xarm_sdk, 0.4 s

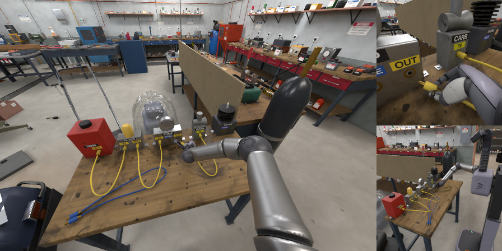R 654 -114 18, 62 39 -68, 52 -85 -2, 4, tips 12 27 104, 14 50 105, 5 37 57, -8 34 51. Base. Camera 135 -21 614, 75 -17 -64, -22 -98 0
arm.set_servo_cartesian([653.9, -113.8, 17.7, -178.5, -47.0, 30.4])
arm.set_gripper_position(38)
arm.move_thumb(12.3, 27.5, 103.9)
arm.move_index(14.0, 50.2, 105.2)
arm.move_middle(4.9, 37.2, 57.3)
arm.move_ring(-8.1, 34.2, 50.7)
base.move(0.0, 0.0, 0.0)

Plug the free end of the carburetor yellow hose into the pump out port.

arm.set_servo_cartesian([643.1, -103.0, 39.5, -179.3, -39.9, 13.7])
arm.set_gripper_position(0)
arm.move_thumb(15.7, 54.7, 91.6)
arm.move_index(17.9, 24.2, 91.8)
arm.move_middle(4.9, 37.2, 53.9)
arm.move_ring(-8.1, 34.2, 49.2)
